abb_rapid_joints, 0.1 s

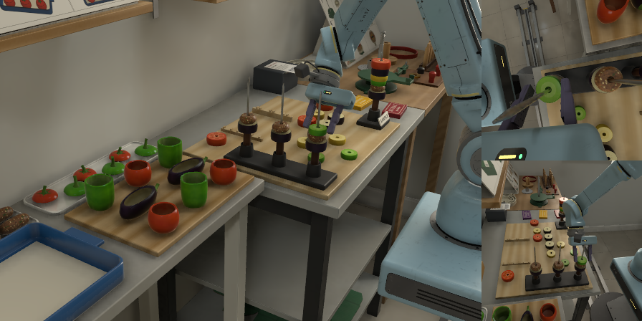R joints -7 22 -30 126 31 76 11, 432 5 150, 1 62 -79, 100 -2 0, 46. Torso joints 465. Camera -20 1098 636, 45 -78 -45, -86 -51 2
MoveAbsJ [-7.3,21.8,-29.6,125.9,31.1,76.0,11.4], vmax, fine, tool0;
g_MoveTo 45.8;
Set_torso [465.4];

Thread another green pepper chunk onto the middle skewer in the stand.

MoveAbsJ [-5.6,22.4,-29.7,125.1,29.8,77.2,10.2], vmax, fine, tool0;
